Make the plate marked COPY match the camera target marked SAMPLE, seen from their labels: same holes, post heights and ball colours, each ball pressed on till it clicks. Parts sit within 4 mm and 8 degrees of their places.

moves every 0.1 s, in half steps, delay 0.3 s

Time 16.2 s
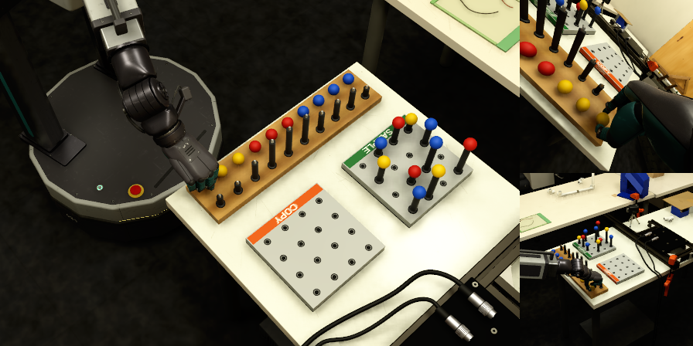C558 R466793429500600500577500436005t515529622i515566623m506533578r492529570l483531562e433737465

R574456514500526500500
R576458514500528500500t501505499r500500498
R573466512500526500500
R561474510499522498500
R542490507499516498500
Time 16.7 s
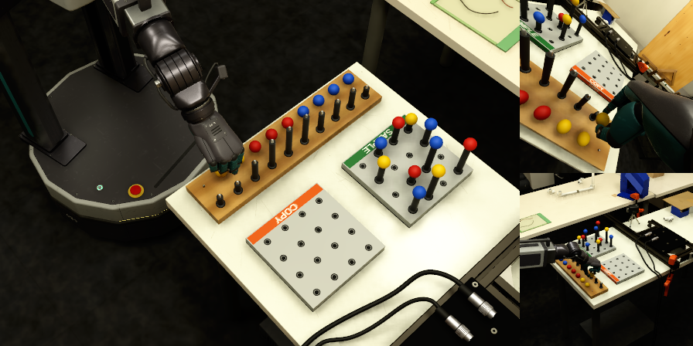C558 R481781432499600500564501423006t515529622i515566623m507533576r492529569l483531561e446727470

R525500504500508500500
R511506502
R503508498
hold
R502504499
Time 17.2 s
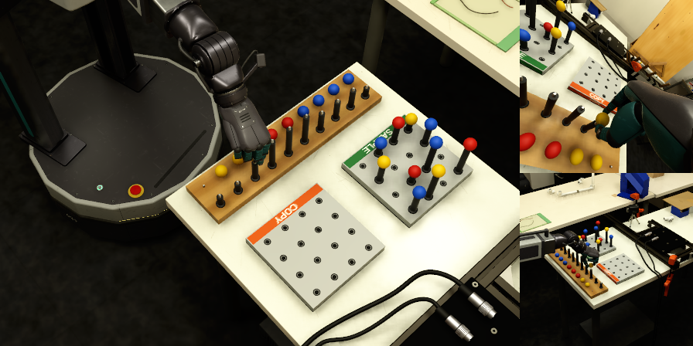C558 R493777434499600500552500414006t515529622i515566623m507533576r492529569l483531561e460723474

R500502500
hold
hold
hold
R499504498
R497508500
